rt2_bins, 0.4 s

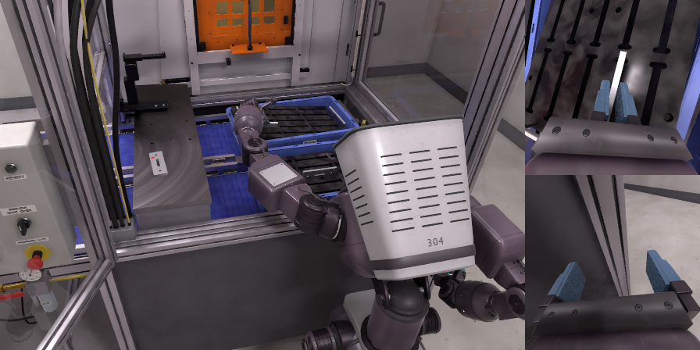R 239 -338 638, 86 -47 -20, -47 -88 0, 94. L 1052 205 894, 41 -53 -74, -90 -12 -41, 12. Camera -675 629 1922, 77 -19 -60, -22 -97 1

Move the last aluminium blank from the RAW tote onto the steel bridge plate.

0 128 128 128 128 128 128 0 126 128 133 128 128 128 255
